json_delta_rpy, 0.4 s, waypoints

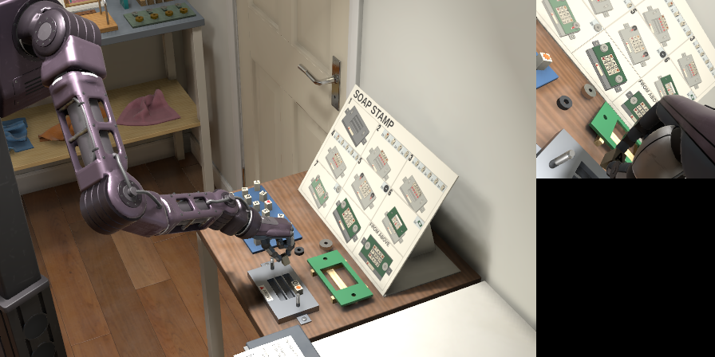R 295 -465 79, 12 -23 -96, 89 -39 21, 4, tips 12 26 104, 13 48 105, 6 38 52, -8 35 47, -18 35 43. Base. Camera -658 -1270 1140, 61 54 -57, 65 -76 -3

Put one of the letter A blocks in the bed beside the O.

{"arm": {"position": {"x": -9.0, "y": -18.0, "z": -29.0}, "rotation": {"roll": -1.0, "pitch": -0.3, "yaw": -0.5}, "grip": 0.00, "thumb": {"thumb_x": 1.1, "thumb_y": 11.0, "thumb_z": -3.2}, "index": {"index_x": 1.7, "index_y": -10.3, "index_z": -3.7}, "middle": {"middle_x": 0.0, "middle_y": 0.0, "middle_z": -0.2}, "ring": {"ring_x": -0.4, "ring_y": -0.6, "ring_z": 0.4}, "little": {"little_x": 0.3, "little_y": 0.0, "little_z": -0.1}}, "base": {"forward": 0.0, "left": 0.1, "turn_left": 0.0}}
